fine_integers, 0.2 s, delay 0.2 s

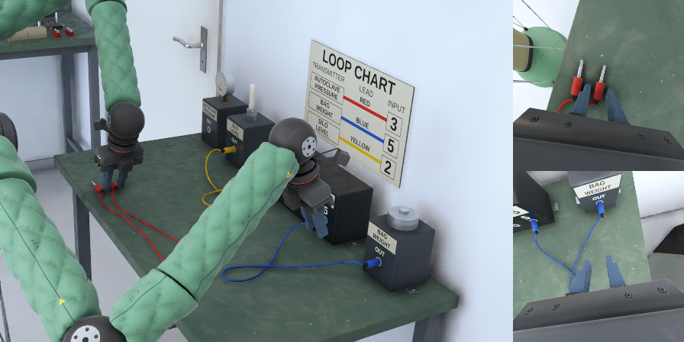R 556 -746 974, 35 -5 -93, -15 -99 -1, 28. L 453 -116 837, 2 34 -94, 100 -4 0, 28. Camera -408 -1695 1704, 59 69 -42, 78 -62 6
55581,-74637,97402,30586,-2368,5627,2755,45315,-11636,83728,-20797,-19909,-3709,2817

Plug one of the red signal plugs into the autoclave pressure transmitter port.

55587,-74641,97399,30587,-2371,5629,2755,45340,-11646,83699,-20797,-19911,-3705,17
